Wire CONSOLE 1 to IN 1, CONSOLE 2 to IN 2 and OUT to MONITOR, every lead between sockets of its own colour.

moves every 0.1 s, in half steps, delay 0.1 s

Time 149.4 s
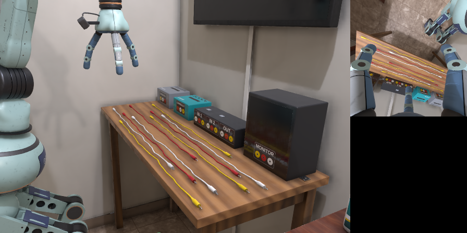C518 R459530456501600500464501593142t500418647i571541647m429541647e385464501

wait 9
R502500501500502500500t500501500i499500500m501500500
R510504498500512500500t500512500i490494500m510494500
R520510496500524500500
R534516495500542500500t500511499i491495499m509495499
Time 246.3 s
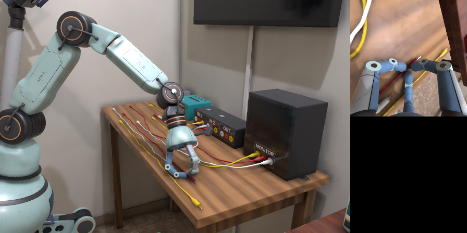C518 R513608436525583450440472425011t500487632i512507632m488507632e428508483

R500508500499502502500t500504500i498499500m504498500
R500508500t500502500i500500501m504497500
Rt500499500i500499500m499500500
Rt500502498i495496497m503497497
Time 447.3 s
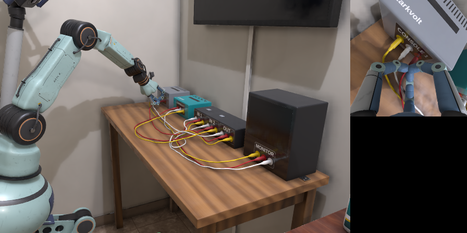C518 R482601619545578544567503426000t500492634i505504631m493507635e414514525

R505502503504500488500
R507500504505500487500t500519484i480488480m523484474
R507500504505500487500t500520482i478487477m525483471
R511500505503500490500t500522480i477486474m527482467
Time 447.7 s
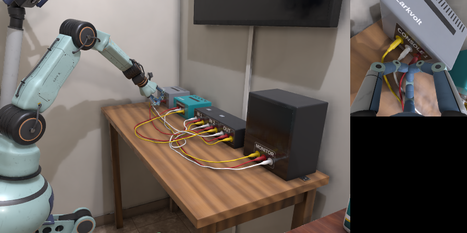C518 R483601619551573545567499426000t500492634i505504631m493507635e413513525

R513500506
R514500507501500498500m527481467
R516500508
R520502510
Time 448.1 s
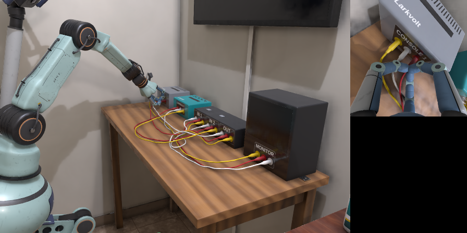C518 R484601620553571546567498426000t500492633i505504631m493507635e414514526

R524502510
R502502501500500500500
R502500501
hold
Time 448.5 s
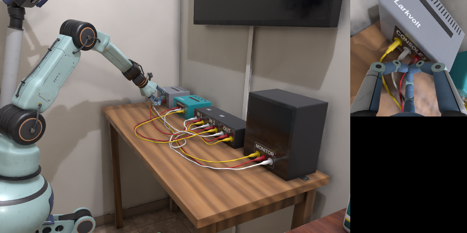C518 R484601620553571546567498426000t500492633i505504631m493507635e414514526

hold
hold
hold
R500500500
hold
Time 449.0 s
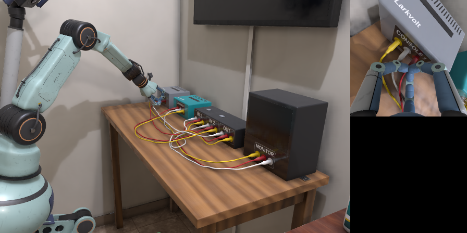C518 R484601620553572546567498426000t500492633i505504631m493507635e414514526

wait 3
R502500501t500517485i482489481m522484474
Rt500504493i495496493m508492488
R502498501503500499500t500491498i509504500m494501496
Rt500489500i512506502m490503498
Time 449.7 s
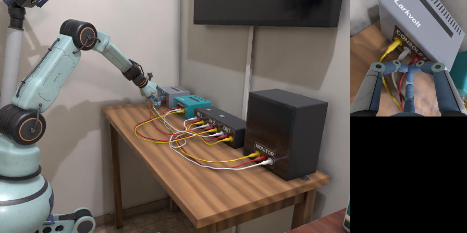C518 R484601620553571546567498426000t500492633i505504631m493507635e414514526

R500498500500500500500t500489501m489503499
Rt500495501m492503501
Ri502502501m498501501
hold
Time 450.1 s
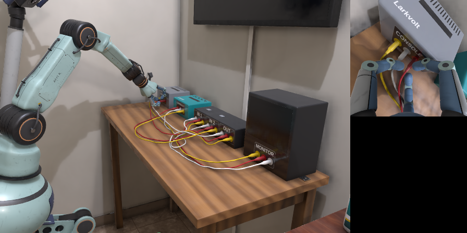C518 R484600620553571546567498426022t500480633i516509632m483509632e414514526

R496500498
R493500496i501501500
R489500495i501500500
R486498493
